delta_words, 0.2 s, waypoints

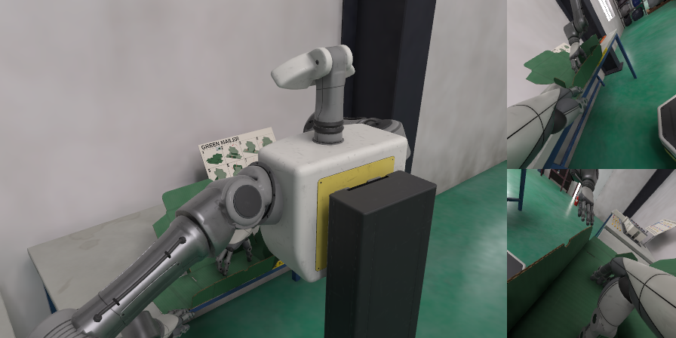R -87 909 1292, -2 100 -1, -80 -2 -59, 99, tips 9 -7 134, 25 109 136, 6 109 135, -12 109 131. L -243 918 918, 3 99 14, -23 14 -96, 39, tips 31 -105 101, 29 -155 105, 5 -166 110, -19 -156 105. Base. Camera 1726, -1 39 92, 100 3 0

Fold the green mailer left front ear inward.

R right 1 down 8 tipright 1 close 1t500502501i500499500m499503501r500499500 L away 1t500500500m500500500r500501500
